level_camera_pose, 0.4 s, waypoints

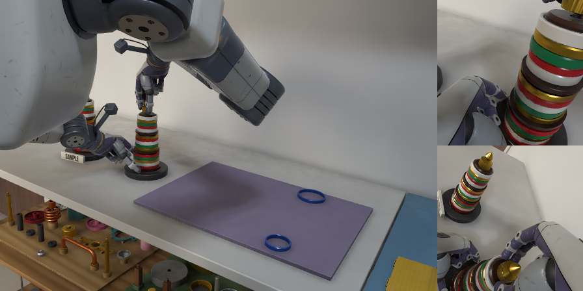R -178 273 1096, 1 100 -1, -43 1 90, 31, tips 15 24 124, 24 70 126, 7 70 125, -10 41 61, -22 39 56. L -202 440 1095, 70 71 10, 13 1 -99, 53, tips 19 0 125, 17 -93 126, 6 -44 73, -10 -40 65, -21 -40 59. Base. Camera 468, 2 32 95, 100 -7 0
R455568524501600499457501590031t500500500i500500500m500500500r500500500l500500500 L449610524570571510513501401053t500500500i500500500m500500500r500500500l500500500 B500500500

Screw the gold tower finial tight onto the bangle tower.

R456569525500600500404501527031i500499500r500499504l500500503 L450613524569572510514500401052t496499500i498499500
